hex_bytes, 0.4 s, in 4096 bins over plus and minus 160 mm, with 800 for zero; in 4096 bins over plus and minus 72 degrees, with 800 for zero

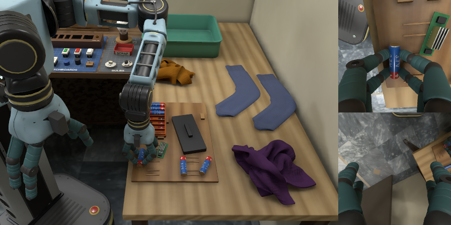R -190 397 330, 0 100 0, 50 0 87, 112, tips 19 -66 131, 19 66 131, -19 66 131, -19 -66 131. L -65 664 572, 1 100 0, 100 -1 -6, 12, tips 19 14 131, 19 -14 131, -19 -14 131, -19 14 130. Base. Camera 691, 2 65 76, 100 -3 0

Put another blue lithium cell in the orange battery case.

80080080080080080000080080080080080080080080080080080080084280E6E3802801847FFF800800800800800800800800800800800800800800800
